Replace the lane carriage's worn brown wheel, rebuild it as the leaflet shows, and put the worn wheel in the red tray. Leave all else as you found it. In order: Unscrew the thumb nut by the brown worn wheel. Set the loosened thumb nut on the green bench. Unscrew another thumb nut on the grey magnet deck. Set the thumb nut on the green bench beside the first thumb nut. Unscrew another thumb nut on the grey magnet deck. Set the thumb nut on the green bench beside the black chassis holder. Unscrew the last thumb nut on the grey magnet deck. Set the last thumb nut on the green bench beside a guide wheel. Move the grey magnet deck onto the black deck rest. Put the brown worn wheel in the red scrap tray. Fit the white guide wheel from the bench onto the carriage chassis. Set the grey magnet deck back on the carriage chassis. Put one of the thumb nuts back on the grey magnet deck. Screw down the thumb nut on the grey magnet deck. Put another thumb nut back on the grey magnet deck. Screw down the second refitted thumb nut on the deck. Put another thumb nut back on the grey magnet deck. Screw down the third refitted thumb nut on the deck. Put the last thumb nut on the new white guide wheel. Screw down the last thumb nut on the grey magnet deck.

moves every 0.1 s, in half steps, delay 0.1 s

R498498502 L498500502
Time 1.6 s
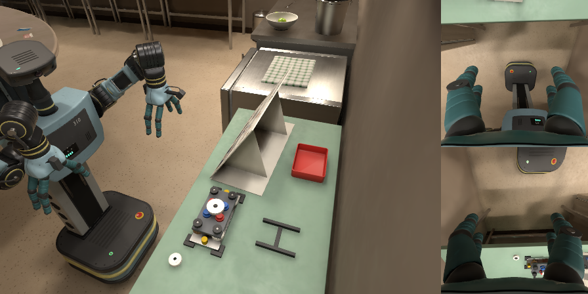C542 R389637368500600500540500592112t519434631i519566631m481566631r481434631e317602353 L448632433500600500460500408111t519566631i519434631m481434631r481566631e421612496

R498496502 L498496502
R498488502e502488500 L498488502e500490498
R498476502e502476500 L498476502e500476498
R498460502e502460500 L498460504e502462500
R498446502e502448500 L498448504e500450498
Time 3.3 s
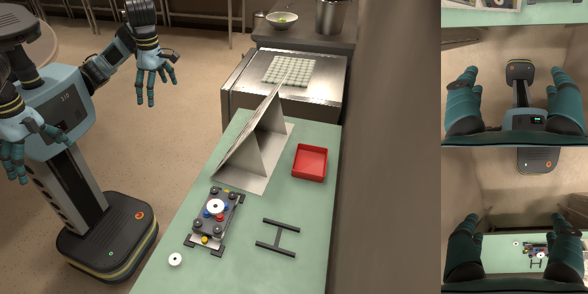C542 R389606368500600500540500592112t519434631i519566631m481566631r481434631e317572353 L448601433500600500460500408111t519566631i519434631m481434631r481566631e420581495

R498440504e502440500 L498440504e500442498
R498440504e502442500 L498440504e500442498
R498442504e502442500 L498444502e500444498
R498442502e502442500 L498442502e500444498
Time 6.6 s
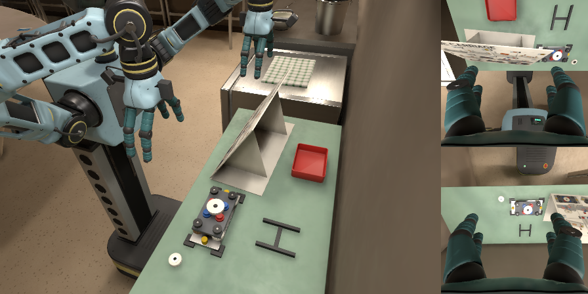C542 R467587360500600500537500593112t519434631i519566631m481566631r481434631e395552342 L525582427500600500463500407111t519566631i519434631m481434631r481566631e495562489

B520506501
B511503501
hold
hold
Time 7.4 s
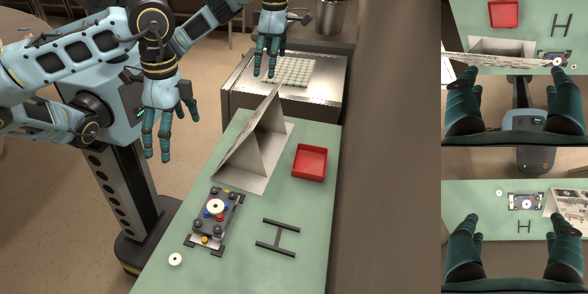C542 R473587359500600500537500593112t519434631i519566631m481566631r481434631e402552341 L530582426500600500463500407111t519566631i519434631m481434631r481566631e501562488

hold
hold
hold
R498500498500504500500
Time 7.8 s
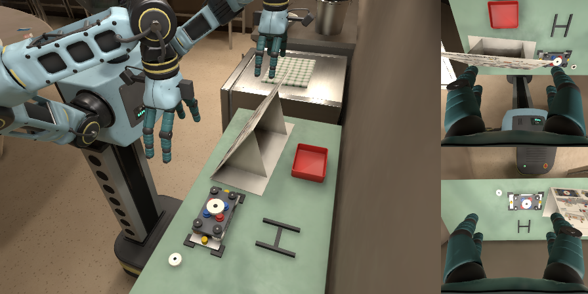C542 R473587359500600500537500593112t519434631i519566631m481566631r481434631e401552341 L530582426500600500463500407111t519566631i519434631m481434631r481566631e501562488

R494500488500514498500
R487502470500528498500
R476504449500548496500e464512491
R465510429500568494500e450518488
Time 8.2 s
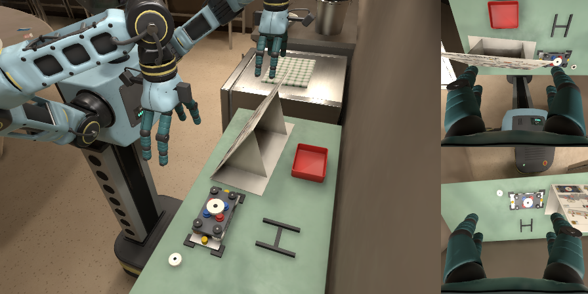C542 R472587356501600501548499588112t519434631i519566631m481566631r481434631e399554340 L531582426500600500463500407111t519566631i519434631m481434631r481566631e501562488

R453518410502586492500e434526486
R442528400506602492500e427540479
R434542392510616494500e421552477
R430560395516628497500e421568473
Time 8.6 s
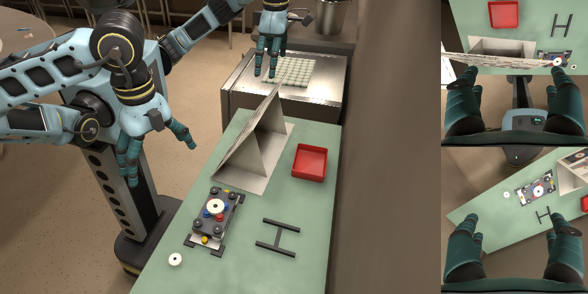C542 R464591341506600502584494555112t519434631i519566631m481566631r481434631e388559338 L530582426500600500463500407111t519566631i519434631m481434631r481566631e501562488

R431582403522634499500e425582469
R439602422528638503500e435596468
R454620444534636509500e451608464
R473634473535632515500e473614463
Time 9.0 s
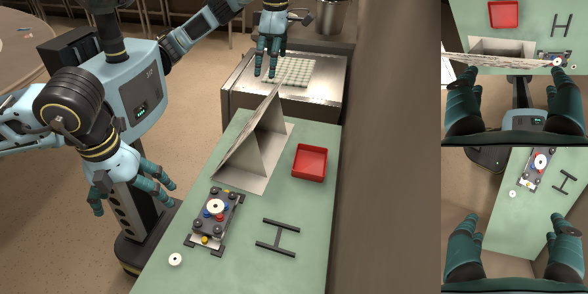C542 R454605327511599511598491485112t519434631i519566631m481566631r481434631e376573333 L530582426500600500463500407111t519566631i519434631m481434631r481566631e501562488

R496640502537624521500e493620462 L500500504
R519642533535614527500e519618461
R540634561529602533500e541610459
R555622584521592537500e565598462
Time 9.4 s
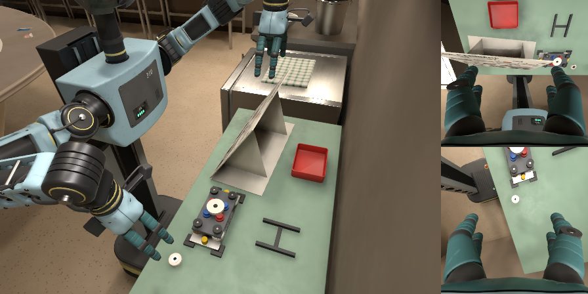C542 R455626329510597524570511429112t519434631i519566631m481566631r481434631e376591327 L530582426500600500463500407111t519566631i519434631m481434631r481566631e501562488

R562606600513582538500e583584467
R560590608503574538500e591562473 Le500496500
R556574608495566534500e595540479 Le498496500
R548558602483560531500e599518484
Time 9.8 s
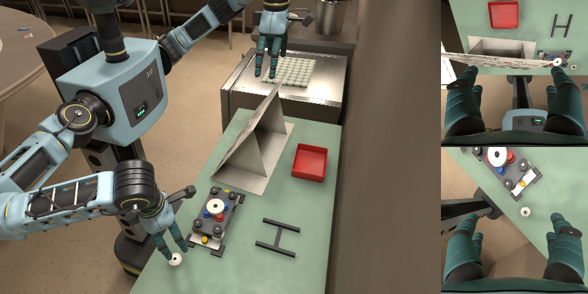C542 R465642344500596527532525409112t519434631i519566631m481566631r481434631e389602322 L531582426500600500463500407111t519566631i519434631m481434631r481566631e501561488

R539548591475554527500e594500489 Le496498498
R529538577471548523500e586486495 Le500506494
R520532561469544517500e574478499 Le500506494
R512524544472538513500e562476502
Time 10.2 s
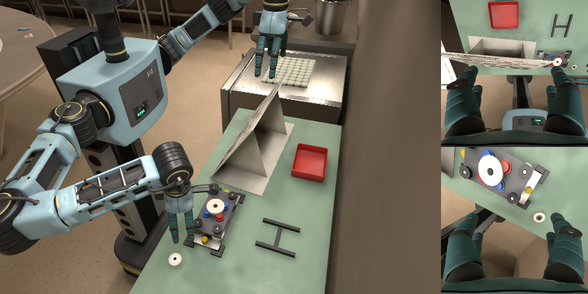C542 R470649356492599515503515401112t519434631i519566631m481566631r481434631e403602321 L531582426500600500463500407111t519566631i519434631m481434631r481566631e501561488

R507518532474532507500e548474504
R503514522478524505500e538478503
R501508514484518503500e528484503
R500504508490510502500e518490503
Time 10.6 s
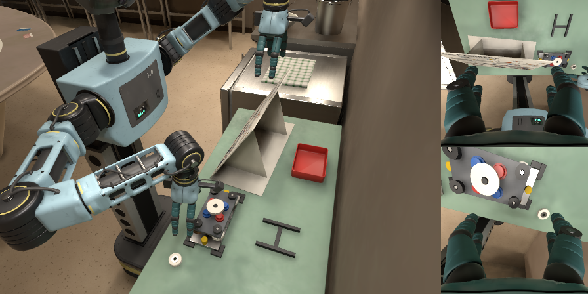C542 R471652360490599504488502401112t519434631i519566631m481566631r481434631e410598321 L530582426500600500463500407111t519566631i519434631m481434631r481566631e501561488

hold
R498500504
hold
hold
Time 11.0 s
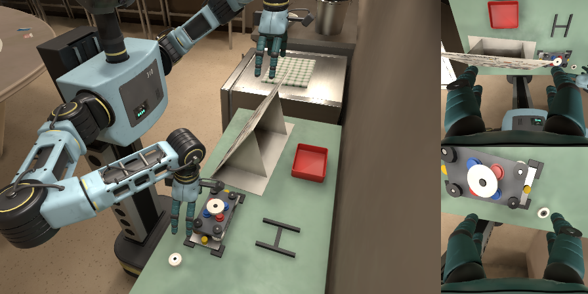C542 R471652360489599502486500401112t519434631i519566631m481566631r481434631e410598321 L530582426500600500463500407111t519566631i519434631m481434631r481566631e501561488

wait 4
R498498504
hold
hold
hold
R498502502t500507500i500493500m500493500r500507500
R498504502t500512500i500488500m500488500r500512500
R498508502t500512500
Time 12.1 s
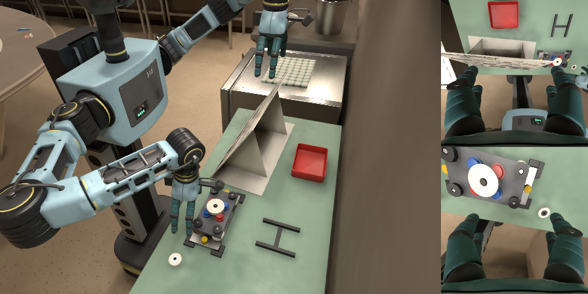C542 R471652360490599502486500401104t519440631i519560632m481560632r481440632e410598321 L530582426500600500463500407111t519566631i519434631m481434631r481566631e501561488

R500510502t500511500i500489500m500489500r500511500
R500510502t500511500i500489500m500489500r500511500
R500510502t500511500i500489500m500489500r500511500
R500510502t500511500i500489500m500489500r500511500
